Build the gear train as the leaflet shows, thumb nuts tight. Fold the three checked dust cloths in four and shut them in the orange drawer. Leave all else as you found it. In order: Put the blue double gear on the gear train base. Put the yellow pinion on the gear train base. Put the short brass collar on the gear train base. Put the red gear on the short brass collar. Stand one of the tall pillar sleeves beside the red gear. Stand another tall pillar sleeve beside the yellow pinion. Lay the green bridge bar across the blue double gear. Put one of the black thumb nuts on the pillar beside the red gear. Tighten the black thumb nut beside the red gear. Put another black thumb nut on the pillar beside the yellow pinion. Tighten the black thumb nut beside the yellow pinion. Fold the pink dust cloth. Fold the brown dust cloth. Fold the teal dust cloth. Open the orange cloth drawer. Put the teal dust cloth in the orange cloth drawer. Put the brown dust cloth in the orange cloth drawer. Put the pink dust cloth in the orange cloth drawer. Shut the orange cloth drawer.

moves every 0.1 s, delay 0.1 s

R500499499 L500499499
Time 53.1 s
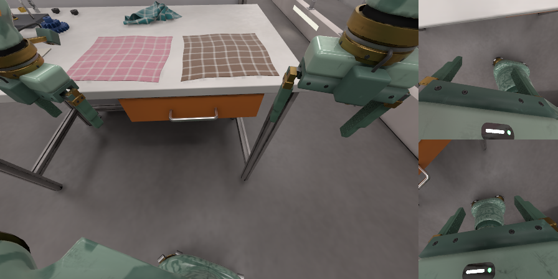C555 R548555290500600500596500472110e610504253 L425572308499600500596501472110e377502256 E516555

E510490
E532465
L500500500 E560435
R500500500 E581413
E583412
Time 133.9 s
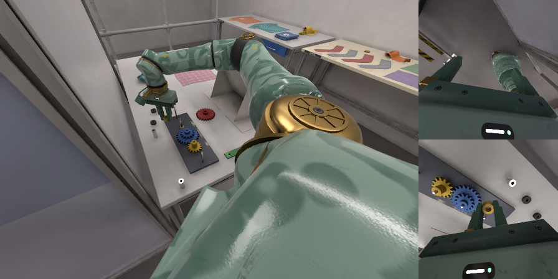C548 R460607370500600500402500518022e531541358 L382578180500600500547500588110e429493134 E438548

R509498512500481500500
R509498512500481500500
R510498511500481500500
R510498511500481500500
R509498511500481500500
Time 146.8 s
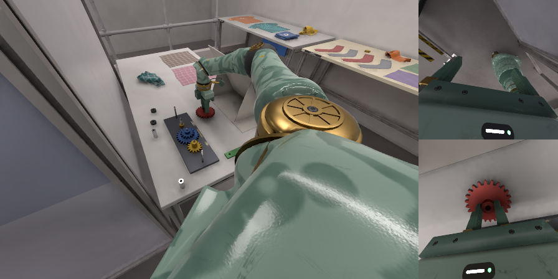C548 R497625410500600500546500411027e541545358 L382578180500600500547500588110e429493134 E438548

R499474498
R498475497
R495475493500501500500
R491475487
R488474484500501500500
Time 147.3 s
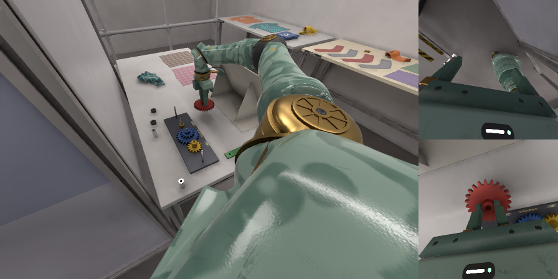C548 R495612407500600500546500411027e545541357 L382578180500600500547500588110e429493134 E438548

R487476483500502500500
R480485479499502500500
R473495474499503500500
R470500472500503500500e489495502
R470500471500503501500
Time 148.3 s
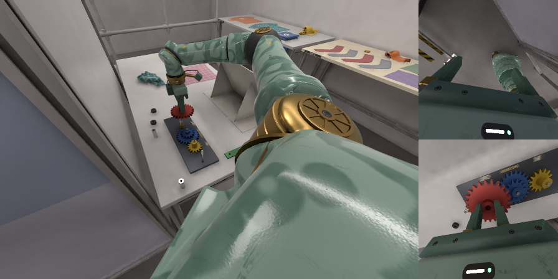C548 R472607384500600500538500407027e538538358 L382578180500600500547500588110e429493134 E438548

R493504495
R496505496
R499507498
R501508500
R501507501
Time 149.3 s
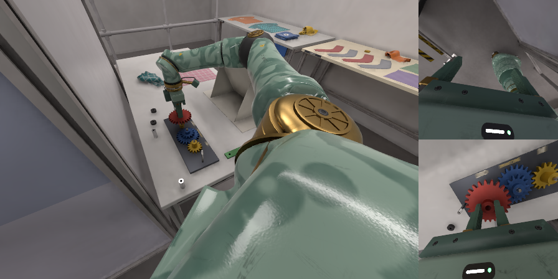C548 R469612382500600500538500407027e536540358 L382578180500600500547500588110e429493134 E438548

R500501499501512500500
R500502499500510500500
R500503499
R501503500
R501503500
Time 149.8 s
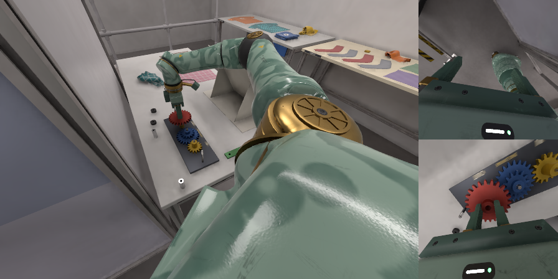C548 R469614382500600500526500404027e535541358 L382578180500600500547500588110e429493134 E438548

R501503500
R500503499
R500502499
hold
hold
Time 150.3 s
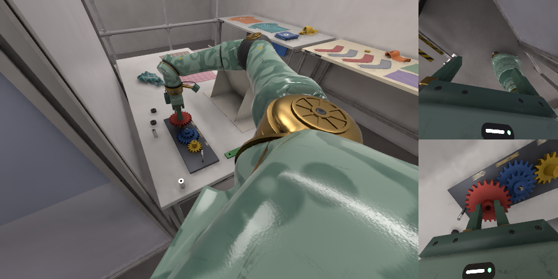C548 R469615382500600500527500404027e535541358 L382578180500600500547500588110e429493134 E438548

hold
R501501500
R501503500
R500504500
R500503499
hold
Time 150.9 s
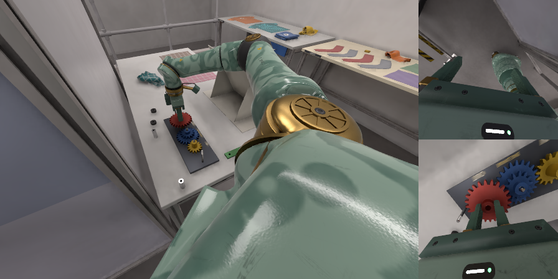C548 R469617382500600500527500404027e535542358 L382578180500600500547500588110e429493134 E438548

hold
R500499499
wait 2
R501502499
R501505499
R501506499
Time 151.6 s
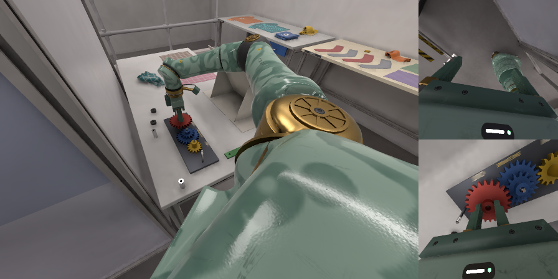C548 R470619382500600500527500404027e535542358 L382578180500600500547500588110e429493134 E438548

R500505499
R500503499
hold
hold
hold
R501501499
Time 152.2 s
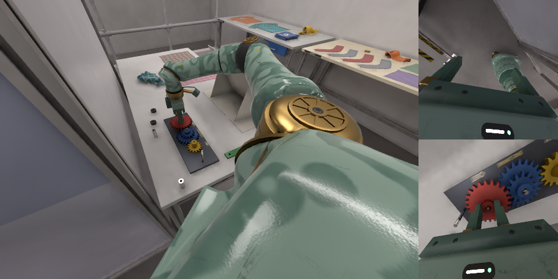C548 R469621382500600500527500404027e534543358 L382578180500600500547500588110e429493134 E438548

R501503499
hold
hold
hold
R501500499
R501502499
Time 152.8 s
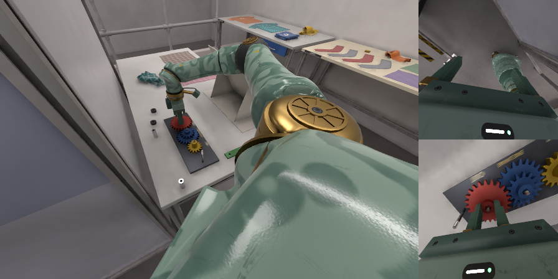C548 R469622382500600500526500404027e534543358 L382578180500600500547500588110e429493134 E438548

R501502499
R501502499
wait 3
R501500499500500500514
R501500499500500500513
R501499499
R501497499
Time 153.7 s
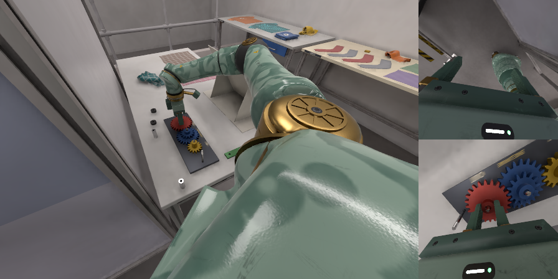C548 R469623382500600500526500404035e534544358 L382578180500600500547500588110e429493134 E438548

R500487500
R500477500
R500471500
R500472500
R500482500
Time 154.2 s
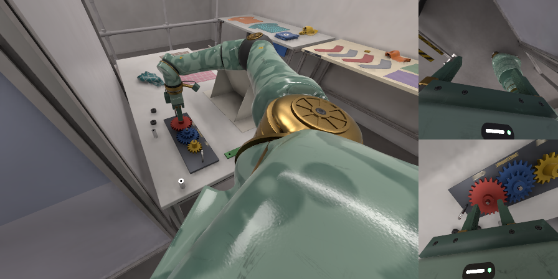C548 R469612382500600500527500404040e536540358 L382578180500600500547500588110e429493134 E438548

hold
hold
hold
R498499499500508500494
R495499497500516500500
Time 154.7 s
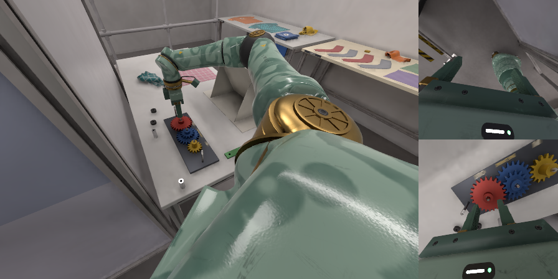C548 R469610382500600500523500403034e536540358 L382578180500600500547500588110e429493134 E438548

R494499497500520500500
R494499497500520500500e494496500
R494499497501520500500e494497500
R494498497501520501500
R495499497500519501500
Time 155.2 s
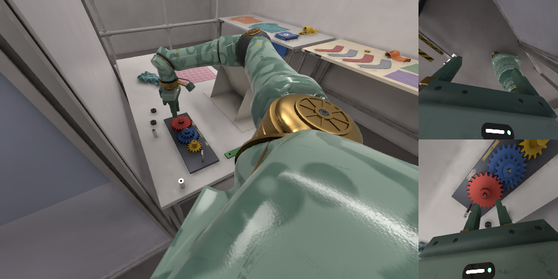C548 R466609381500600500486500401034e533539358 L382578180500600500547500588110e429493134 E438548

R495499497500519500500
R494499497500520500500
R494499497500520500500
R494499497500519500500
R494499497500519500500
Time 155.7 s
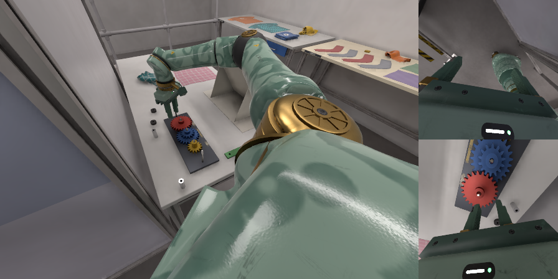C548 R463609379500600500452500412034e531540358 L382578180500600500547500588110e429493134 E438548

R494499498500520500500
R494499498501520500500
R494499497501520501500
R495499496500519501500
R495499497500519500500
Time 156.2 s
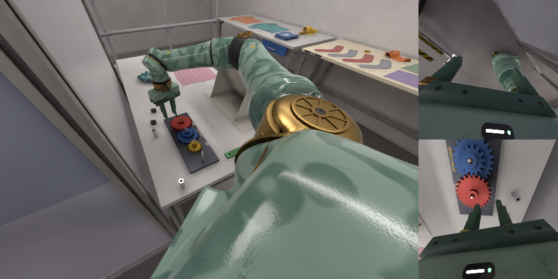C548 R460609378500600500424500435034e528541358 L382578180500600500547500588110e429493134 E438548

R494499497500520500500
R494499497500520500500
R494499497500519500500
R494499497500519500500
R495499497500520500500
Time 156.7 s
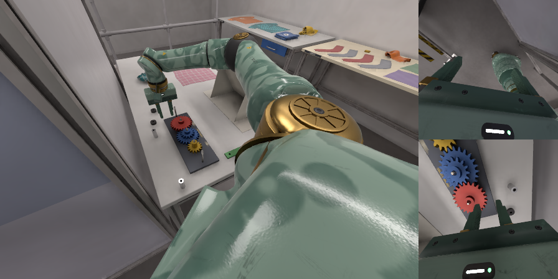C548 R456609376500600500406500466034e525541358 L382578180500600500547500588110e429493134 E438548

R495499498501520500500
R494499498501520500500
R494499497500519501500e493498500
R494499497500519501500
R494500497500519500500
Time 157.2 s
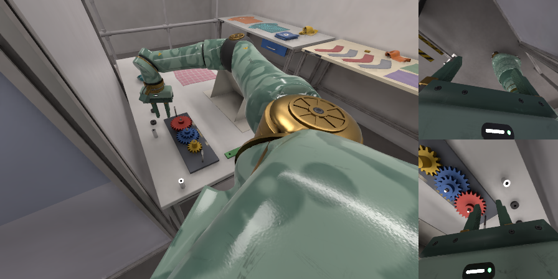C548 R453608375500600500400500501034e523541357 L382577180500600500547500588110e429493134 E438548

R493501496500519500500
R492502496500519500500
R493502496500519500500
R493502496501518500500
R493502496501518500500
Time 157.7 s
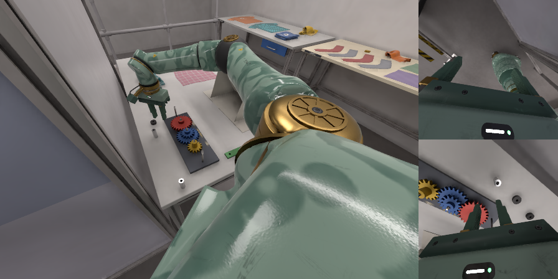C548 R449609373500600500406500535034e519542357 L382577180500600500547500588110e429493134 E438548

R493502496500518500500
R493502496500519501500
R492502496500519501500
R493502496500518500500
R493502496500518500500
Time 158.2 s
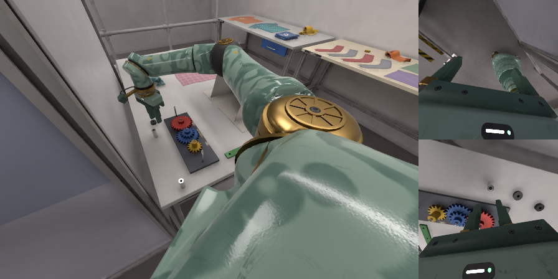C548 R445611371500600500424500565034e515544356 L382577180500600500547500588110e429493134 E438548

R493502496500518500500
R492502497501519500500
R493503497501518500500
R495507497500513500500
R497512498500508501500
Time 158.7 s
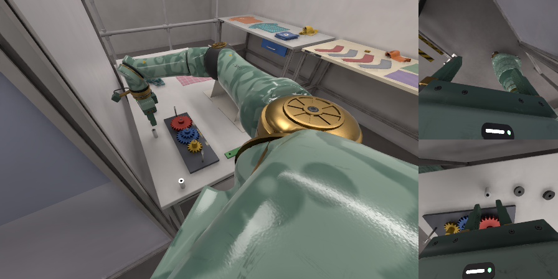C548 R442613369501600500447500585034e512546355 L382577180500600500547500588110e429493134 E438548

R497514499500506501500
R498513498500506500500
R498508498
R500503499
hold
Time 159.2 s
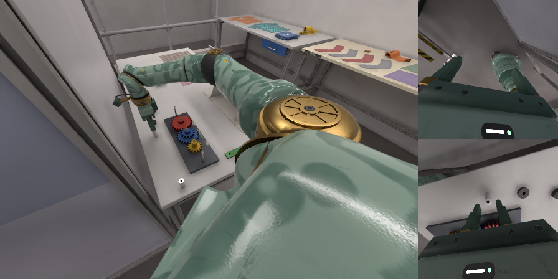C548 R440618369500600500454500589034e510549354 L382577180500600500547500588110e429493134 E438548

hold
R500505500
R500510500
R500513499
R500513499
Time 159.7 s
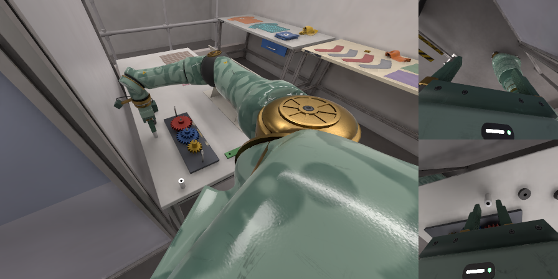C548 R440622369500600500454500589034e510551354 L382577180500600500547500588110e429493134 E438548

R500513500
R501512500
R501507500
R500502499
hold
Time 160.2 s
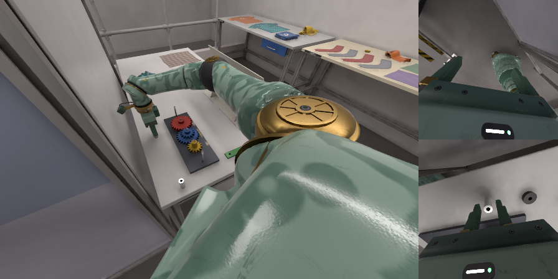C548 R440626369500600500454500589034e509553353 L382577180500600500547500588110e429493134 E438548

hold
R500499500500500500475
hold
hold
hold
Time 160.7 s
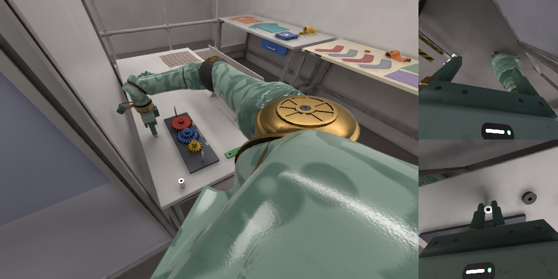C548 R440626369500600500454500589017e509553353 L382577180500600500547500588110e429493134 E438548

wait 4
R502488501
R503477503
R503470504
R503471505
R507470510
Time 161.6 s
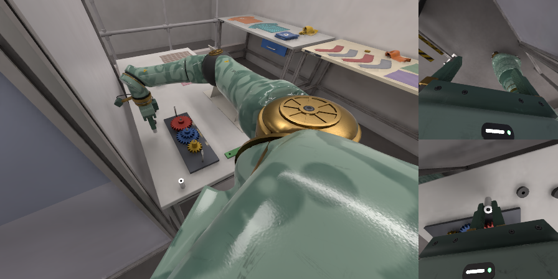C548 R441616370500600500454500589017e511548355 L382577180500600500547500588110e429493134 E438548

R511468517
R514467520
R515469521
R520479529
R525491537
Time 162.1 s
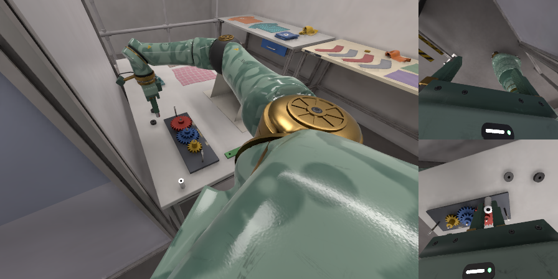C548 R449601381500600500454500589017e517541357 L382577180500600500547500588110e429493134 E438548

R529498542
R528499540
R519502527
R510505514
R504506507
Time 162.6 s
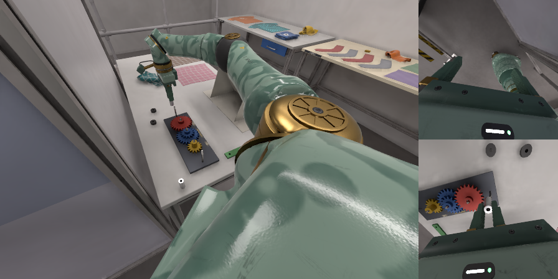C548 R459601398500600500454500589017e519541357 L382577180500600500547500588110e429493134 E438548

R504506506
hold
R501501501
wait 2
R501502499
R501503499
